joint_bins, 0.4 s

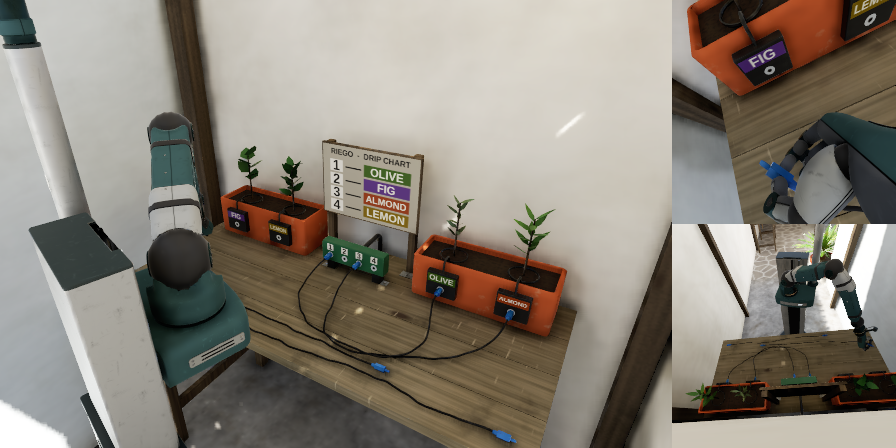R joints -65 57 88 0 110, 330 638 107, -24 81 -54, 73 -22 -65, 3, tips 18 33 107, 18 58 108, 7 45 63. Torso joints 739. Base. Camera -192 -739 847, 58 67 -46, 75 -66 -1

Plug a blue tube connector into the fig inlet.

134 135 106 157 181 0 128 130 126 129 126 126 128 128 128 128 128 128 128
